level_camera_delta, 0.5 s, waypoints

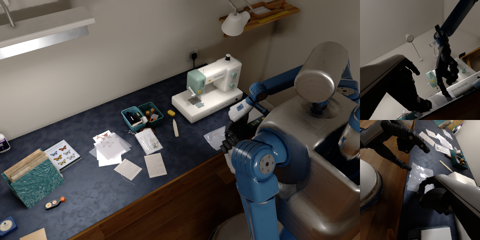R 395 1295 1238, 22 98 4, -96 22 -17, 0, tips 46 111 134, 41 156 172, 8 57 91, -14 53 84, -31 54 77. L 296 1247 1108, -38 14 91, 6 99 -13, 68, tips 21 -5 177, 21 -127 178, 9 -62 106, -14 -57 94, -30 -55 84. Camera 1328, 2 70 71, 100 -3 0

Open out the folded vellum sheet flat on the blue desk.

R501501500501501497500t501501500i500499500m500500500r500500500l500500500 L473502539500500499501t500501500i500500500m500500500r500500499l500500500
